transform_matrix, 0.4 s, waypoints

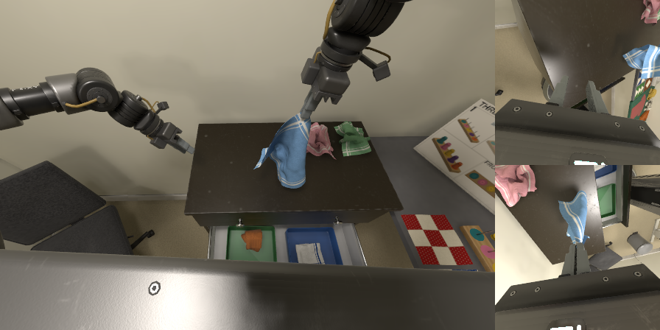R 477 -121 742, 1 17 -99, -100 2 0, 2. L 512 230 529, 2 -52 -85, -36 -80 48, 35. Base. Camera 120 3 1052, 54 2 -84, 4 -100 0
right matrix: -0.023 -1.000 0.006 0.477 -0.986 0.024 0.167 -0.121 -0.167 -0.002 -0.986 0.742; gripper: 0.002
left matrix: 0.933 -0.359 0.020 0.512 -0.296 -0.798 -0.524 0.230 0.204 0.483 -0.851 0.529; gripper: 0.035
base: 0.000 0.000 0.000

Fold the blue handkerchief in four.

right matrix: -0.110 -0.994 0.020 0.474 -0.980 0.111 0.168 -0.121 -0.169 -0.001 -0.986 0.745; gripper: 0.000
left matrix: 0.841 -0.508 0.187 0.509 -0.320 -0.745 -0.586 0.203 0.437 0.432 -0.789 0.530; gripper: 0.032
